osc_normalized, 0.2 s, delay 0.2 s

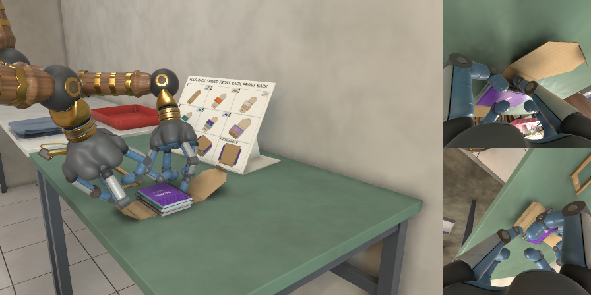R 494 -40 851, 23 31 -92, 81 46 36, 10, tips 0 5 176, 34 0 132, 0 34 132, -34 0 132. L 622 110 821, 17 -35 -92, 87 50 -4, 15, tips 0 1 179, 34 0 132, 0 -34 132, -34 0 132. Base. Camera 705 -793 1184, 2 96 -27, 100 -3 -1

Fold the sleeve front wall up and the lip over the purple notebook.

[-0.012, -0.034, -0.025, 0.103, 0.009, -0.014, 0.86, 0.000, 0.000, 0.000, 0.000, 0.000, 0.000, 0.000, 0.000, 0.000, 0.000, 0.000, 0.000, 0.002, 0.000, -0.002, 0.000, 0.000, 0.000, 0.81, 0.000, -0.010, 0.001, 0.000, 0.000, 0.000, 0.000, 0.000, 0.000, 0.000, 0.000, 0.000, 0.000, 0.000, 0.000]
